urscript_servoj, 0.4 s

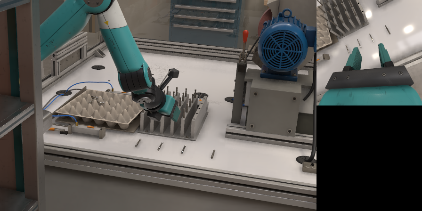R joints 84 37 127 -46 -7 118, 465 -492 163, 75 -23 -62, -30 -95 0, 46. Torso joints 744. Camera -1019 -806 756, 91 21 -35, 24 -97 5
servoj([1.4611, 0.6386, 2.2091, -0.8099, -0.1231, 2.0597])
rq_move(131)
set_torso([0.744])

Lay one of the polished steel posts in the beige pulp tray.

servoj([1.3172, 0.8974, 1.9351, -0.7945, -0.0638, 2.0475])
